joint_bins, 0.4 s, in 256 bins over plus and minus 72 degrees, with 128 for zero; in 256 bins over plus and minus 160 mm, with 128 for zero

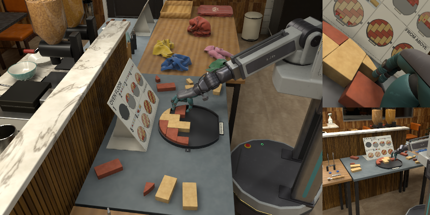R joints -35 67 15 -40 -26 53, 566 312 836, 20 5 -98, 95 21 21, 62, tips 15 9 122, 24 86 123, 7 86 123, -9 31 76, -18 31 65. Torso joints 700. Base. Camera 202 1487 1745, 30 -75 -59, -93 -36 -2

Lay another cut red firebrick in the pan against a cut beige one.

129 128 137 121 131 133 167 128 128 128 128 128 128 128 128 128 128 128 129 128 129 132 128 128 128 128
